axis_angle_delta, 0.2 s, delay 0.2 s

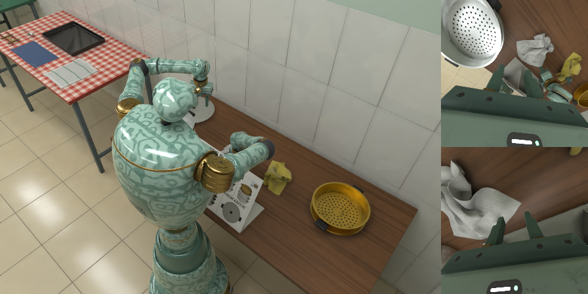R 438 -7 71, 0 3 -100, -25 -97 -3, 41. L 434 237 375, -1 0 -100, 50 -86 -1, 41. Base. Camera -492 -755 1462, 51 47 -72, 68 -74 -1

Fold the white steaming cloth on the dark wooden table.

right position: 0.0 -0.1 -1.0; rotation: 0.57 -0.51 -0.64 0.5
left position: 0.0 0.0 0.0
base: 0.0 0.0 0.0
